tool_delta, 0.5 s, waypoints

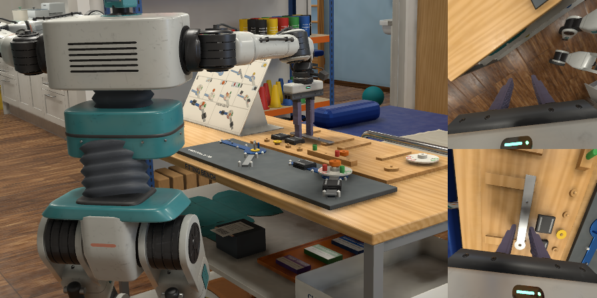R 238 491 2148, 0 100 0, -84 0 -55, 36. L -401 361 2122, 0 100 0, 15 0 -99, 50. Base. Camera 522, -1 24 97, 100 4 0

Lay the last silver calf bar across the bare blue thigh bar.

R500500500500500500464 L500500500500500500500
